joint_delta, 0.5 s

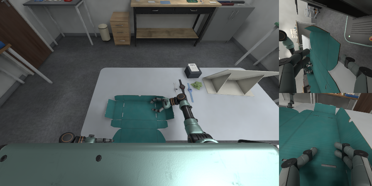R joints 10 10 66 71 -86 -25, 452 -112 21, 1 87 -49, 98 8 17, 42, tips 0 -29 145, 12 30 147, -12 30 147. L joints -45 40 108 101 -66 -113, 170 200 50, -2 -87 -50, 1 50 -87, 80, tips 0 49 146, 12 -47 147, -12 -48 147. Torso joints 743. Base. Head 0 57. Camera 116 2 742, 54 0 -84, 0 -100 0

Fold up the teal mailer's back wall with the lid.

R497498496491509492504t500496502i500500500m500500500 L540281522274410562499t500499500i500500500m500500500 T499 B500500500
